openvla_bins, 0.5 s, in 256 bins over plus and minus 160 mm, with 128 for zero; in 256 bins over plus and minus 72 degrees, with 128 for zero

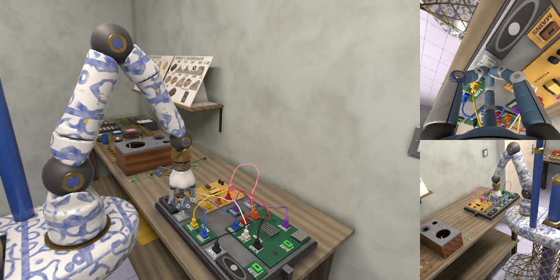R -96 233 841, -2 94 33, 75 -21 63, 1, tips 0 -12 146, 7 4 146, -5 2 144. Base. Camera 588, 2 -94 -33

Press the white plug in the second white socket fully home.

128 133 129 128 128 128 1 128 129 129 124 128 128 129 131 130 128 128 128
